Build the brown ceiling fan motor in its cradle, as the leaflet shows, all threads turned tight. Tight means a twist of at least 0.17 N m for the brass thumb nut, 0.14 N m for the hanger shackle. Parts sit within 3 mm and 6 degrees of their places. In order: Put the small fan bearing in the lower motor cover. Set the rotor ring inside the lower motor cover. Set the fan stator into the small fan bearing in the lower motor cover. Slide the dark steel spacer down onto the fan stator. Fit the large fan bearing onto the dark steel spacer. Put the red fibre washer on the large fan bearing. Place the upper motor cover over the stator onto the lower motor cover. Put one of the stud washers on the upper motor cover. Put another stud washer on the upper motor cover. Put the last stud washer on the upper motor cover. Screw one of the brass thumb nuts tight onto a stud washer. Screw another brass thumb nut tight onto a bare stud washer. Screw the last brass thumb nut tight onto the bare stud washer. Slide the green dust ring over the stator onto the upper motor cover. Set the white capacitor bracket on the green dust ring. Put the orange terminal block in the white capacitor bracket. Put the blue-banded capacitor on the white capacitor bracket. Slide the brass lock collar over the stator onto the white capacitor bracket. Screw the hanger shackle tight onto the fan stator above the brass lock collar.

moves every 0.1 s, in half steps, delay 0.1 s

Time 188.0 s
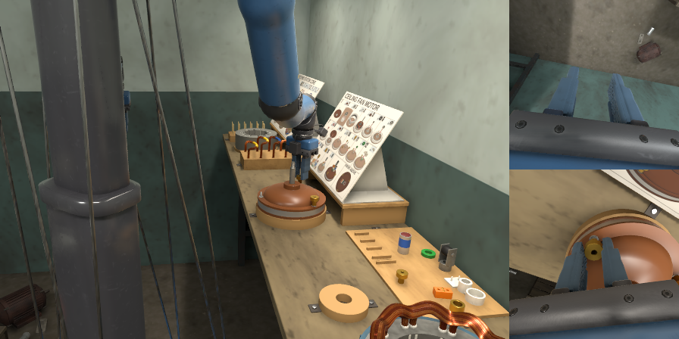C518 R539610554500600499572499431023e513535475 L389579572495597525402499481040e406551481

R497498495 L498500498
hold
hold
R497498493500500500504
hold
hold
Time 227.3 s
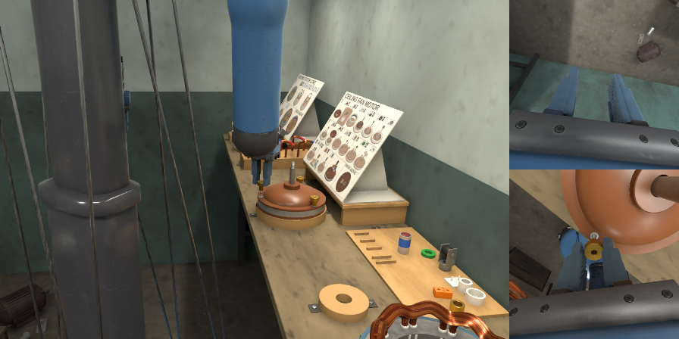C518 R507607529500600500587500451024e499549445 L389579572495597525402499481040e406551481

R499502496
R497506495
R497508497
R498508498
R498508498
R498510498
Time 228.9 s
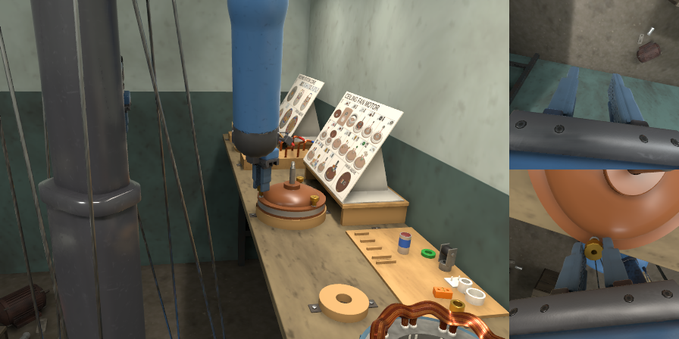C518 R507611529500600500554500416024e499549445 L389579572495597525402499481040e406551481

R499504496500616500500
R499504496500616500500
R499504496500616500500
R499504496500618500500
R499504496500618500500
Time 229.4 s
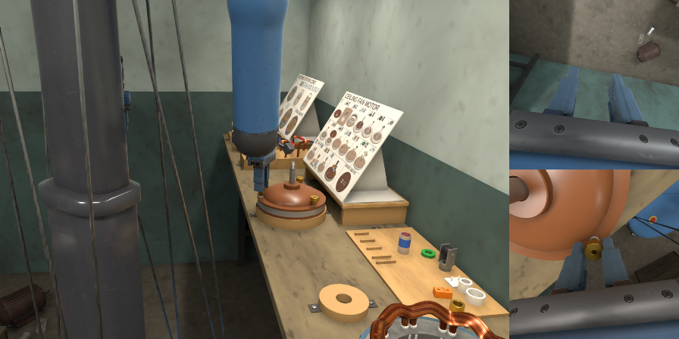C518 R507611529500600500448500414024e499549445 L389579572495597525402499481040e406551481

R499504496500616500500
R497504495500616500500
R497504495500616500500
R497504495500616500500
R497504495498616500500
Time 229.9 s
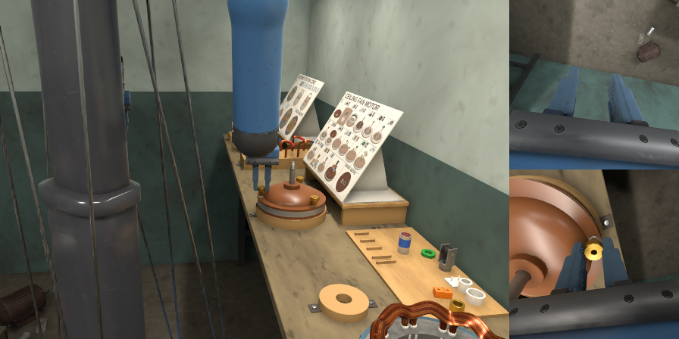C518 R507611529500600500400500509024e499549445 L389579572495597525402499481040e406551481

R497504495500618500500
R497504495500618500500
R497504495500616500500
R497504495500616502500
R497504495500616502500
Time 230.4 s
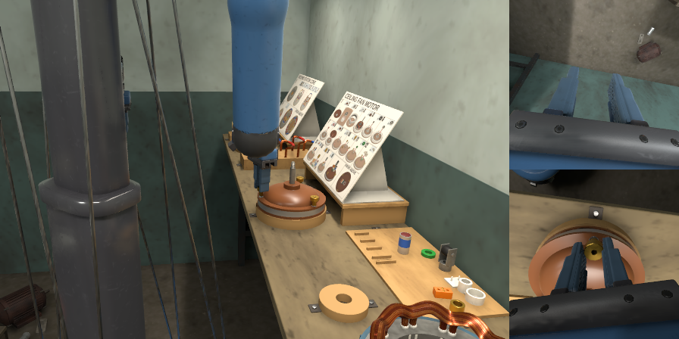C518 R507611529500600500466500594024e499549445 L389579572495597525402499481040e406551481

R497504495500616500500
R497504495500616500500
R497504495500618500500
R497504495500618500500
R497504495500608500510
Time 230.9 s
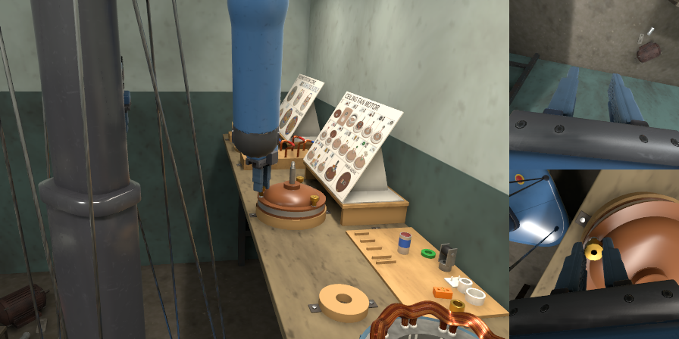C518 R507611529500600500570500571024e499549445 L389579572495597525402499481040e406551481

R497504495500566500509
R497504497500522500500
hold
R498502498500492500500
R498500498500450500500
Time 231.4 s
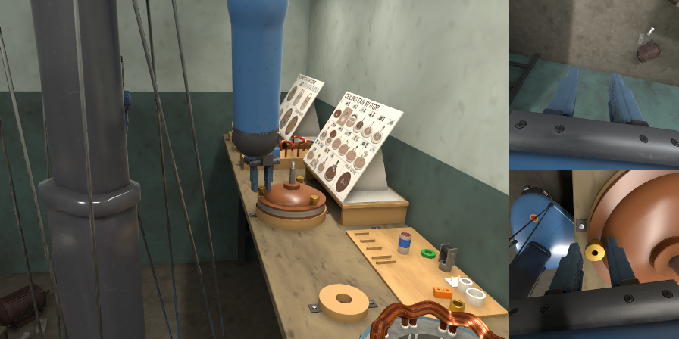C518 R507611528500600500592500538033e499549445 L389579572495597525402499481040e406551481

R498500498500406500500
R498500498500386500500
R498500498500384500500
R498500498500384500500
R498502498500382500500
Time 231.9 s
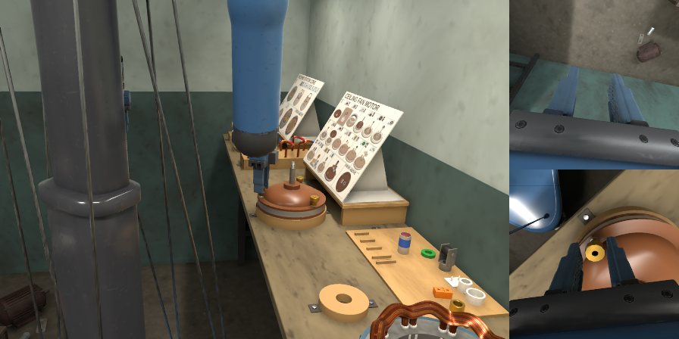C518 R507611528500600500525500597033e499549445 L389579572495597525402499481040e406551481

R498502498500382500500
R498500498500384500500
R498500498500384500500
R499502496500384500500
R499502496500384500500
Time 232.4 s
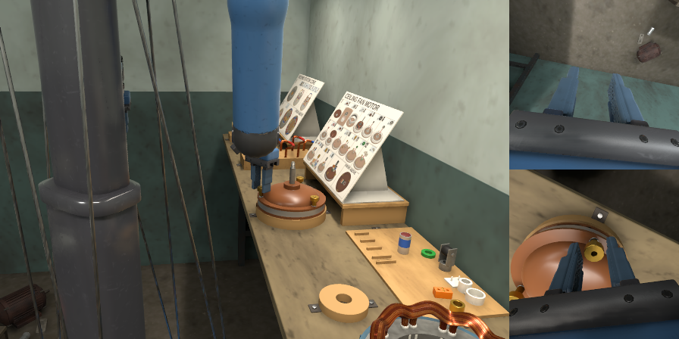C518 R507611528500600500423500564033e499549445 L389579572495597525402499481040e406551481

R498500498500384500500
R498500498500384500500
R498502498500384500500
R498502498500384500500
R498500498500382500500
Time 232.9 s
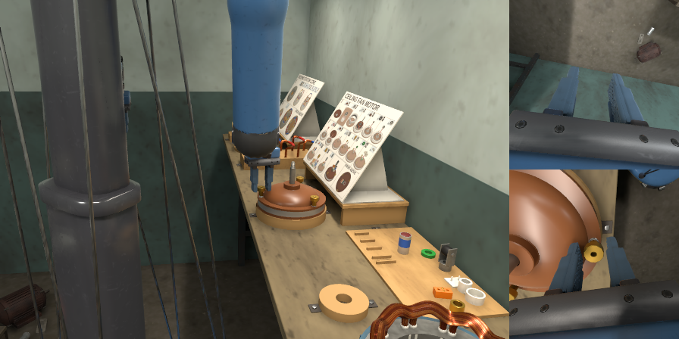C518 R507612528500600500409500459033e499549445 L389579572495597525402499481040e406551481

R498500498500382500500
R498500498500384500500
R498502498500384500500
R498502498500384500500
R497500497502382500500
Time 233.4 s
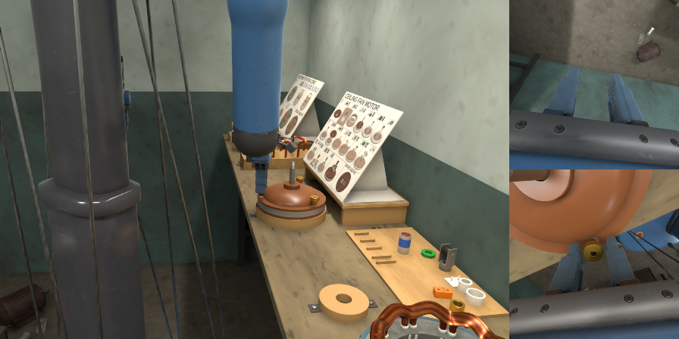C518 R507612528500600500498500400033e499549445 L389579572495597525402499481040e406551481

R497500497502382500500
R498500498500384500500
R498502498500392500484
R498502498500434500500
R498500498500478500500
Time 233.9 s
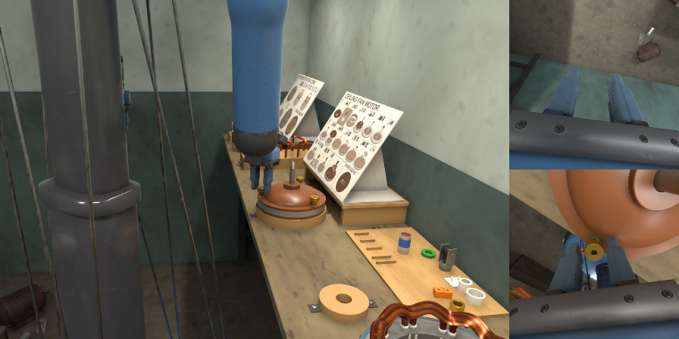C518 R507612528499600500586500448033e499549445 L389579572495597525402499481040e406551481

R498500498
hold
hold
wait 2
R498502498500550498490
R498502498500600498500
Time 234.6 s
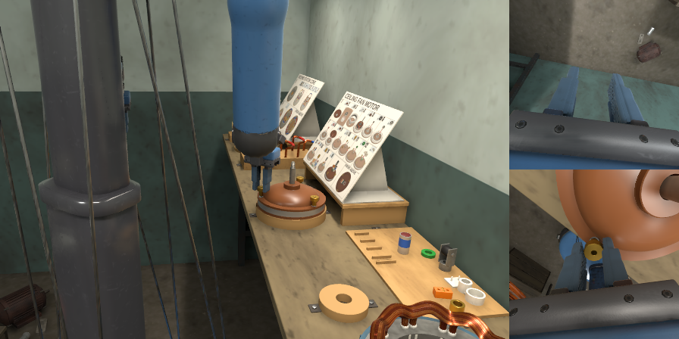C518 R507611528500600500587500452024e499549445 L389579572495597525402499481040e406551481

R498502498500614500500
R498502498500616500500
R499502496500618500500
R499500496500616500500
R499500496500616500500
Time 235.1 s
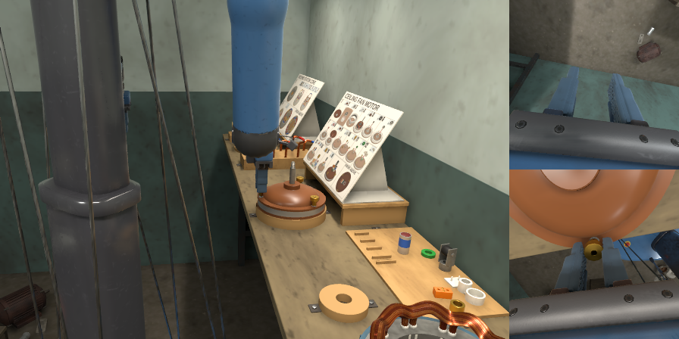C518 R507611529500600500490500400024e499549445 L389579572495597525402499481040e406551481

R499500496500618500500
R499500496500616500500
R499500496500616500500
R499500496500616500500
R497500493498618500500
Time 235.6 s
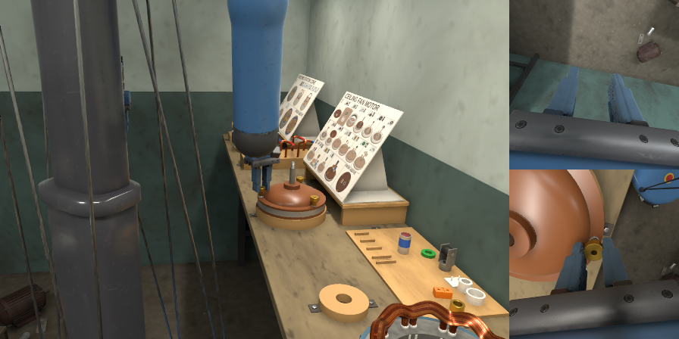C518 R507611529500600500411500455024e499549445 L389579572495597525402499481040e406551481

R497500493498616500500
R497500493500616500500
R497500493500616500500
R497500493500618500500
R497500495500618500500
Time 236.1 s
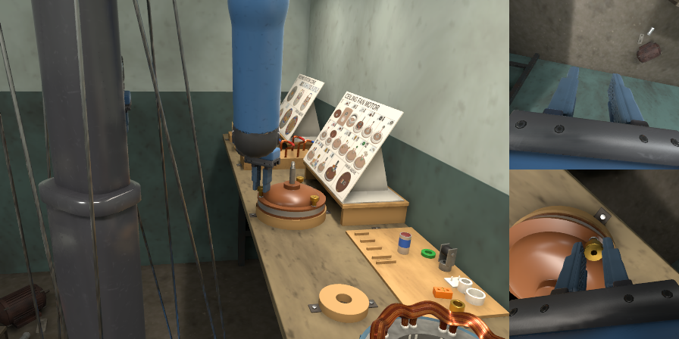C518 R507612529500600500428500570024e499549445 L389579572495597525402499481040e406551481

R497500495500616502500
R497500495500616502500
R495500495500616500500
R495500495500616500500
R497500495500618502500
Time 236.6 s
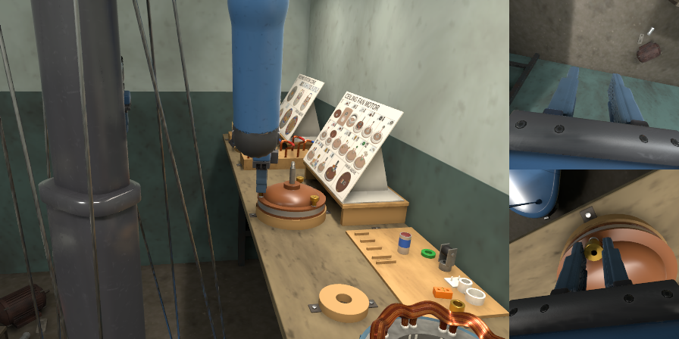C518 R507612529500600500521500598024e499549445 L389579572495597525402499481040e406551481

R497500495500616500500
R497500497500608500510
R497500497500566500509
R497500497500522500500
R497500497500504500500
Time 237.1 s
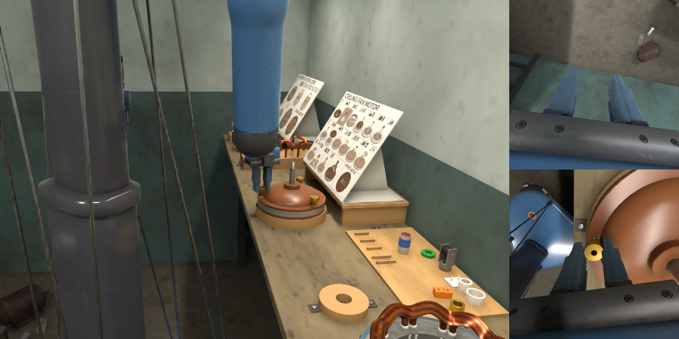C518 R507612528500600500592500539024e499549445 L389579572495597525402499481040e406551481

hold
hold
R498500498500492500500
R498500498500450500500
R498500498500406500500
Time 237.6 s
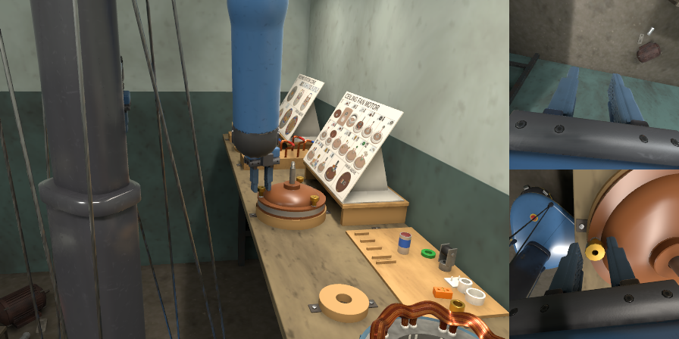C518 R507611528500600500592500540033e499549445 L389579572495597525402499481040e406551481

R498500498500386500500
R498500498500384500500
R498502498500384500500
R498502498500382500500
R498500498500382500500
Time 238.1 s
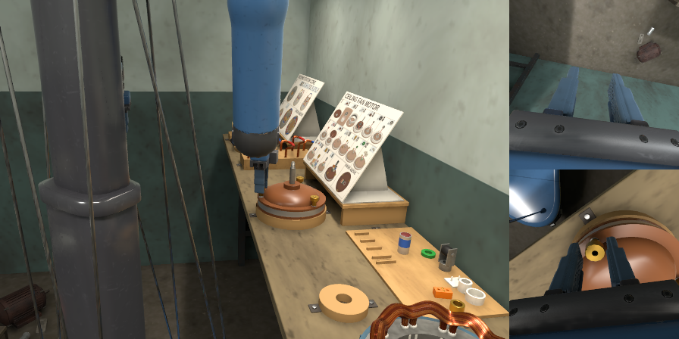C518 R507611528500600500514500599033e499549445 L389579572495597525402499481040e406551481

R498500498500384500500
R498500498500384500500
R499502496500384500500
R499502496500382500500
R498500498500384500500
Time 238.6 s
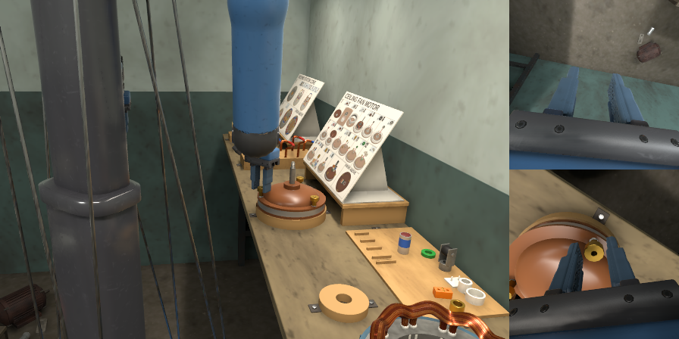C518 R507611528500600500417500555033e499549445 L389579572495597525402499481040e406551481

R498500498500384500500
R498500498500384500500
R498502498500382500500
R498502498500384500500
R498500498500384500500
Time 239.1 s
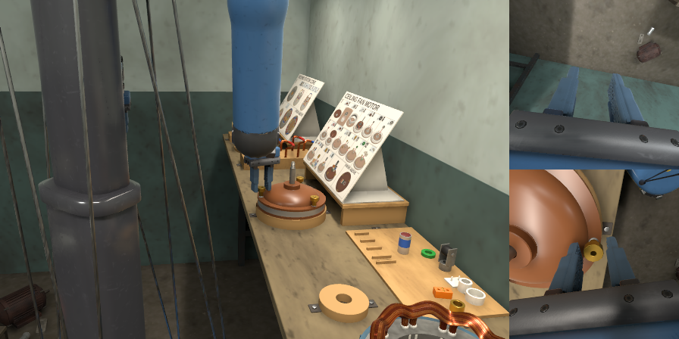C518 R507611528500600500414500448033e499549445 L389579572495597525402499481040e406551481

R498500498500384500500
R498500498502384500500
R498502498502382500500
R498502498500382500500
R498500498500384500500
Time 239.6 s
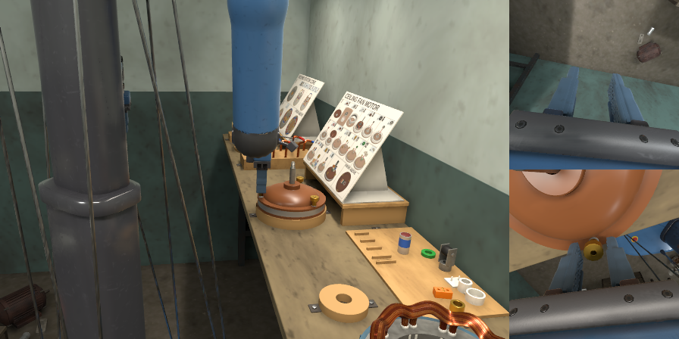C518 R507611528500600500510500400033e499549445 L389579572495597525402499481040e406551481

R498500498500384500500
R497500497500392500483
R497500497500434500500
R498502498502478500500
hold
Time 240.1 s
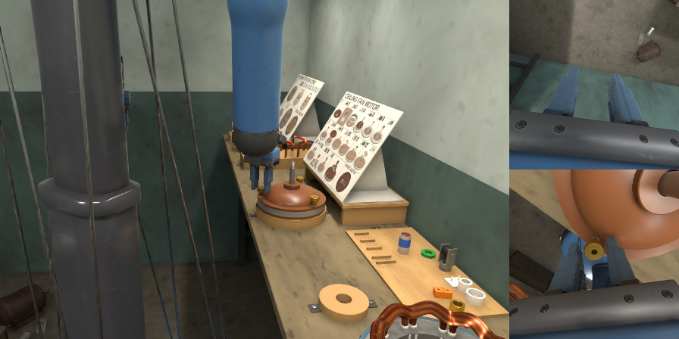C518 R507611528500600499587500450033e499549445 L389579572495597525402499481040e406551481

R498502498500500500500
hold
hold
R498502498500500498490
hold
hold
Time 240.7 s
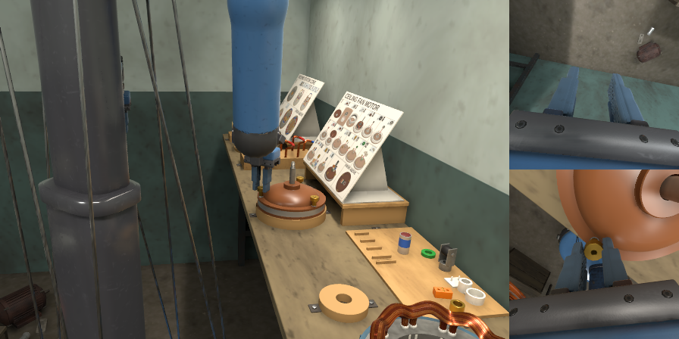C518 R507611528500600500588500452023e499549445 L389579572495597525402499481040e406551481

R498502498500550500500
R498502498500600500500
R498502498500614500500
R499502496500616500500
R499500496500618500500
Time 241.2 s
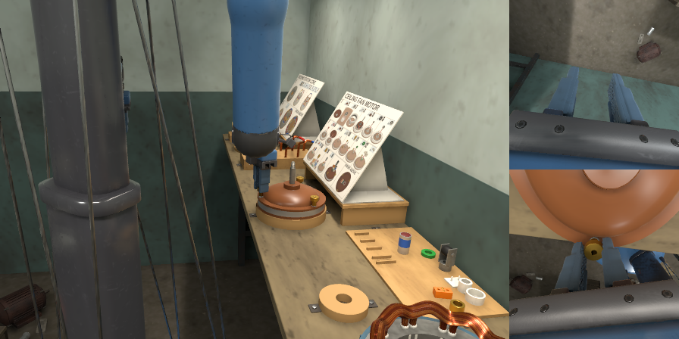C518 R507611529500600500535500406023e499549445 L389579572495597525402499481040e406551481

R499500496500616500500
R499500496500616500500
R499500496500618500500
R499500496500618500500
R499500496500616500500
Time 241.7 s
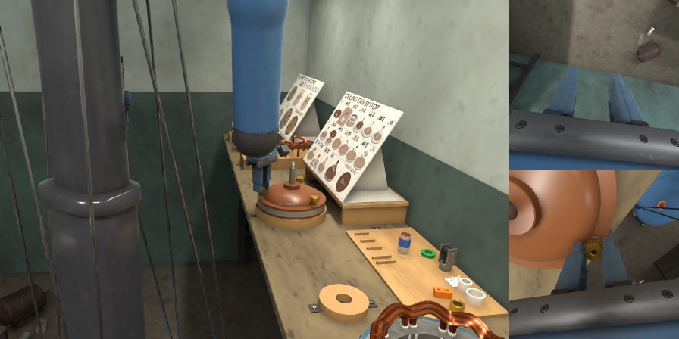C518 R507611529500600500430500428023e499549445 L389579572495597525402499481040e406551481

R499500496500616500500
R497500493500618500500
R497500493500616500500
R497500493500616500500
R497500493500616500500
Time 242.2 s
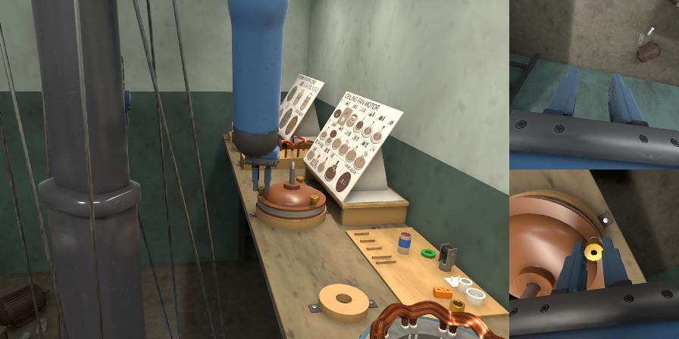C518 R507612529500600500405500531023e499549445 L389579572495597525402499481040e406551481

R497500493500616502500
R497500495500618502500
R497500495500618500500
R497500495500616500500
R497500495500616502500
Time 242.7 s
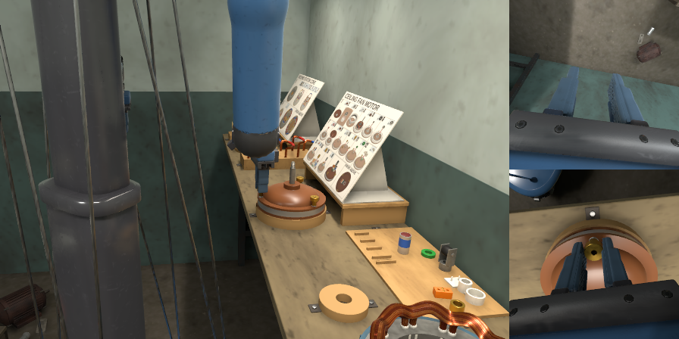C518 R507612529500600500487500599023e499549445 L389579572495597525402499481040e406551481

R497500495500618502500
R497500495500616500500
R497500495500616500500
R497500495500608500510
R497500497500568500500
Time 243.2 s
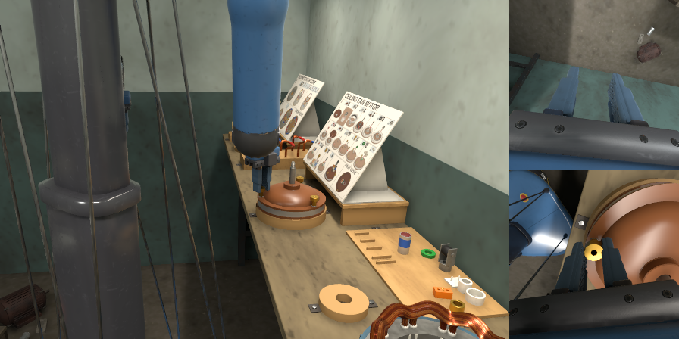C518 R507612529500600500583500555023e499549445 L389579572495597525402499481040e406551481

hold
hold
R498500498500492500500
R498500498500450500500
R498500498500406500500
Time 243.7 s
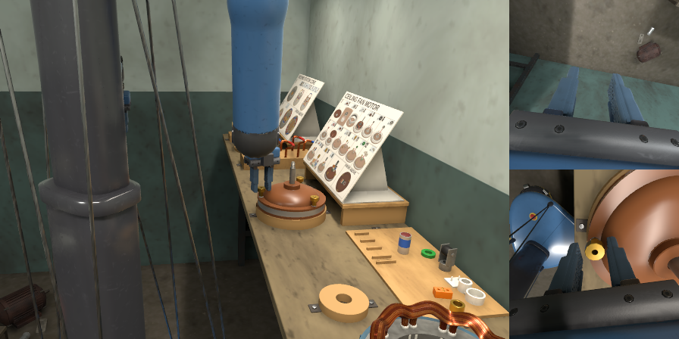C518 R507611528500600500589500545033e499549445 L389579572495597525402499481040e406551481

R498500498500388500500
R498500498500384500500
R498502498500382500500
R498502498500384500500
R498500498500384500500
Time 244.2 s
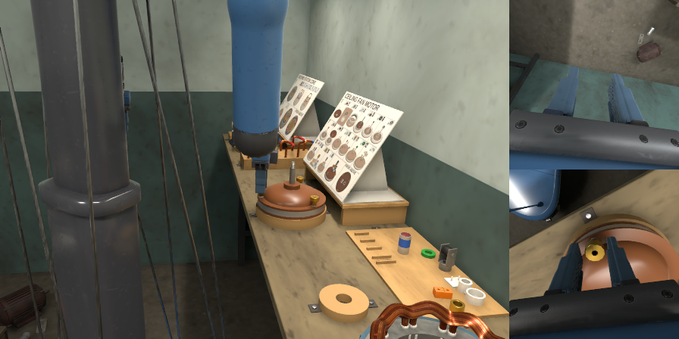C518 R507612528500600500502500600033e499549445 L389579572495597525402499481040e406551481

R498500498500384500500
R498500498500382500500
R498500498500382500500
R498500498500384500500
R499502496500384500500
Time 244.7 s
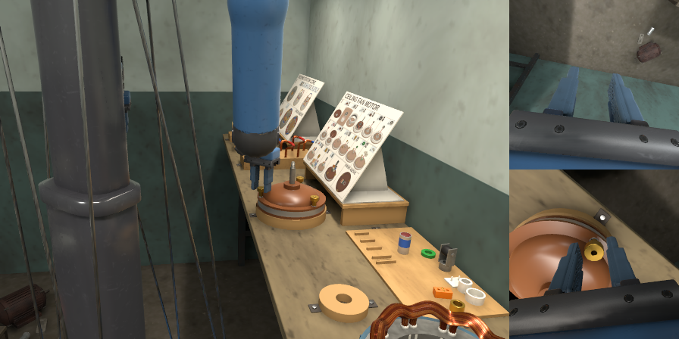C518 R507611529500600500411500545033e499549445 L389579572495597525402499481040e406551481

R499502496500384500500
R498500498500384500500
R498500498500382500500
R498500498502382500500
R498502498502384500500
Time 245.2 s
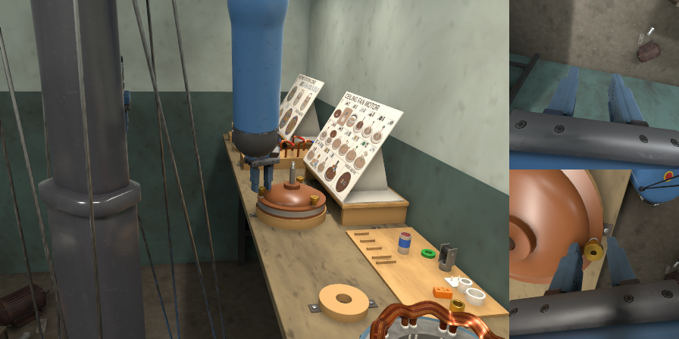C518 R507611528500600500421500439033e499549445 L389579572495597525402499481040e406551481

R498502498500384500500
R498502498500384500500
R498500498500384500500
R497500497500384498500
R497500497502384498500
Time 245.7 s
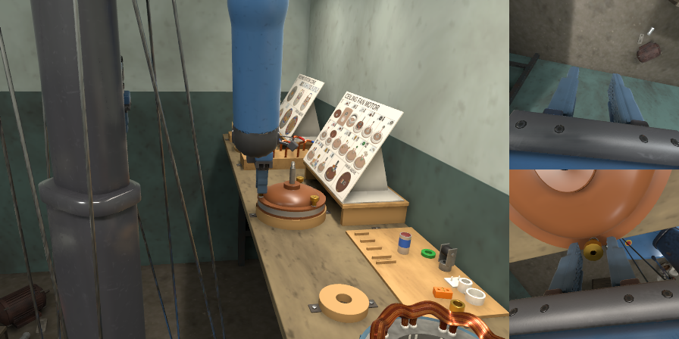C518 R507611528500600500520500402033e499549445 L389579572495597525402499481040e406551481

R498502498500382500500
R498502498500392500483
R498500498500434500500
R498500498500478500500
hold
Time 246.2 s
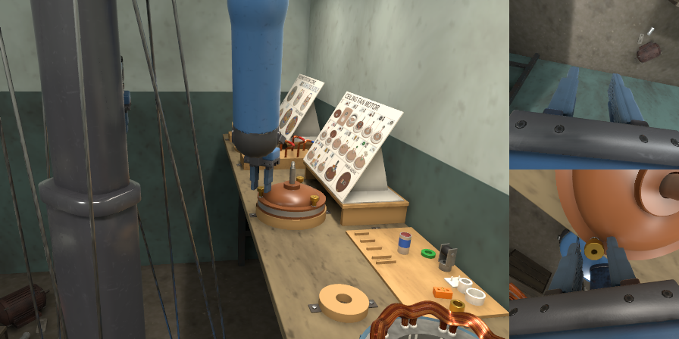C518 R507611528500600500587500451033e499549445 L389579572495597525402499481040e406551481

R499500496500500500500
hold
hold
R498500498500500500492
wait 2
R498500498500550500500
R498500498500600500500
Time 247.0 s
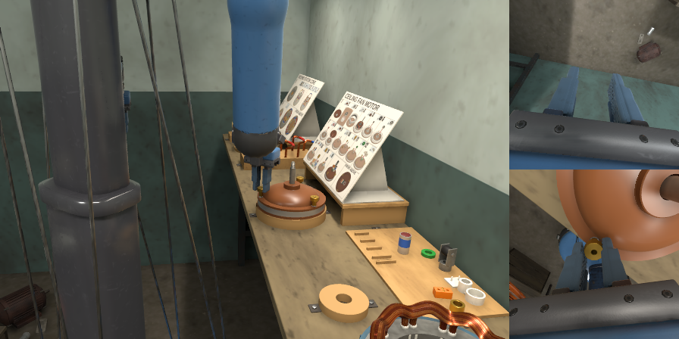C518 R507611528500600500588500452022e499549445 L389579572495597525402499481040e406551481

R498500498500614500500
R498500498500616500500
R499500496500618500500
R499500496500616500500
R499500496500616500500
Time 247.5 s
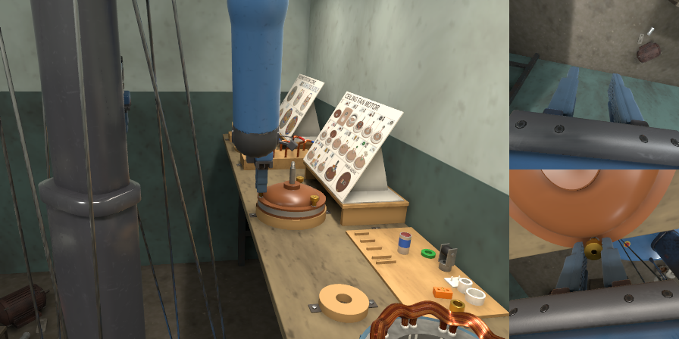C518 R507611529500600500502500400022e499549445 L389579572495597525402499481040e406551481

R499500496500618500500
R499500496500618500500
R499500496500616500500
R499500494500616500500
R499500494500618500500
